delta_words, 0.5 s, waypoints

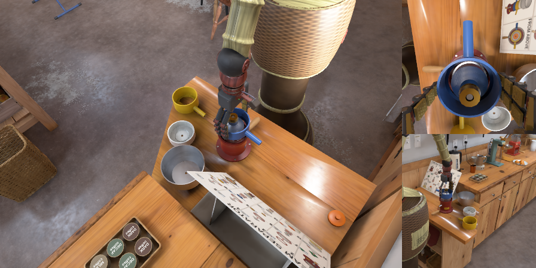R 30 755 536, 0 100 0, -67 0 -74, 110. Base. Camera 921, -9 83 55, 99 11 0

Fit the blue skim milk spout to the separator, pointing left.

R left 1 down 2 away 1 tipaway 0 close 7 B500500500
